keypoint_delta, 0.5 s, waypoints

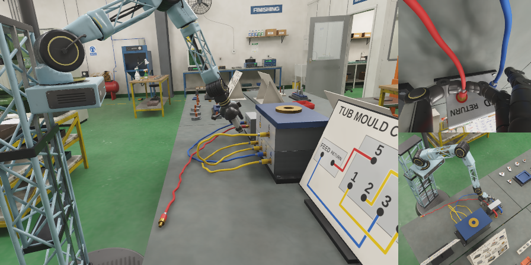R 201 394 1308, 45 85 28, -6 -28 96, 3, tips 0 -17 157, 30 96 176, 0 10 159, -30 95 176. Camera 457, -2 30 95, 100 5 0

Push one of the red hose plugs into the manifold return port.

R511499501500499505501502496t500521486i500498500m500467475r500500500
